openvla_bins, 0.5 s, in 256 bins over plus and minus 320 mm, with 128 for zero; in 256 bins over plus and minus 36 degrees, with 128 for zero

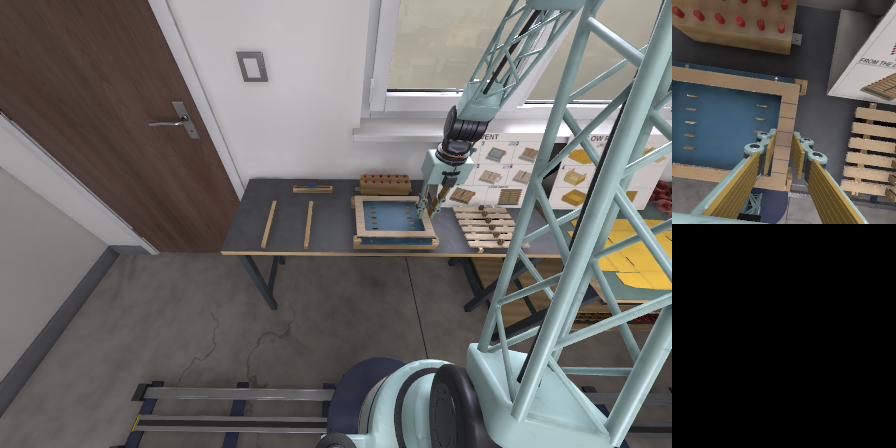R 342 -48 852, 0 64 77, 100 0 -1, 29. Base. Head 0 50. Camera 707, 0 -64 -77

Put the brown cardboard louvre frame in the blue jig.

129 129 130 128 128 128 26 128 128 128 128 128
